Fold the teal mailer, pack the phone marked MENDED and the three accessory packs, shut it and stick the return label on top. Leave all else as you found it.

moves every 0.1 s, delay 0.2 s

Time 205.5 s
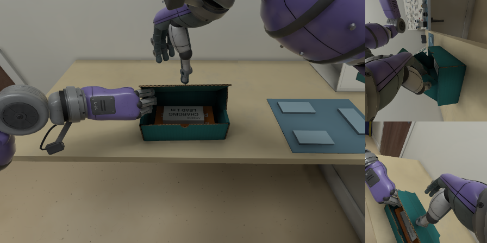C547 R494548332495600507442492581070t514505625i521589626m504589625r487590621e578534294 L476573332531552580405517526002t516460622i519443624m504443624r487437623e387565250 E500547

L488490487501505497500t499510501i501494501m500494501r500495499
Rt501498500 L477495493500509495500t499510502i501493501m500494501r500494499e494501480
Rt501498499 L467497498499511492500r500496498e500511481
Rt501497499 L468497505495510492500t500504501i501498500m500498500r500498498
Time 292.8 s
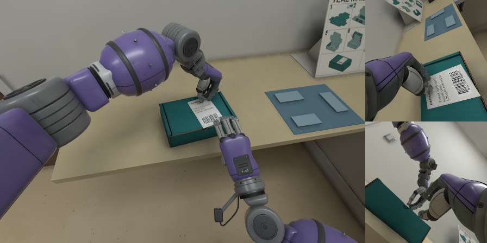C551 R525598318492539592474410536036t514521624i521572625m504572625r487572622e597589224 L518602355492600494417490445013t515467624i521440626m504439626r488439622e447554296 E497552

L499502500
Lm500500501
L499502500499501501500
L499502501499503501500i500498500
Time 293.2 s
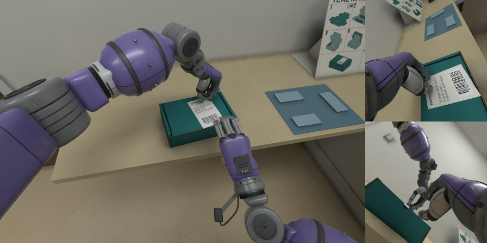C551 R525598318492539592475410536036t514521624i521572625m504572625r487572622e597590224 L518602355492600495417490445013t515467624i522438626m504439626r488439622e447554296 E497552

L499502501500505500500i499499500
L498502502500505500500
L498502502500504500500i499500500m500499500
L499502502500504500500
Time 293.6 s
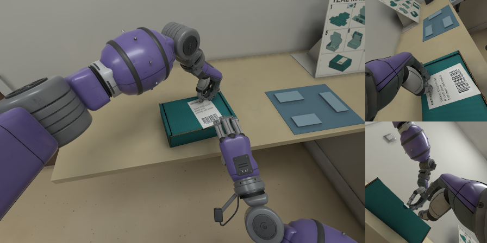C551 R525598318492539592475410536036t514521624i521572625m504572625r487572622e597590224 L518602356491599495414490449013t515467624i521438625m504440626r488439622e447554296 E497552

L499502502500505500500i500501500
L498501502500504501500m499499500
L498501501500503501500
hold
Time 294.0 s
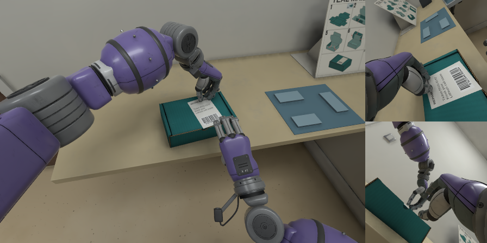C551 R525598318492539592475410536036t514521624i521572625m504572625r487572622e597590224 L518602356491600496411490455013t515467624i521439625m504440625r488439622e449553296 E497552

hold
Rt501500500i500501500 Li500501500m501500500
Rt515506500i500511501m500505501r500501500
Rt541526492i502533496m500523503r500512501
Rt551547477i504552486m500556495r498530500
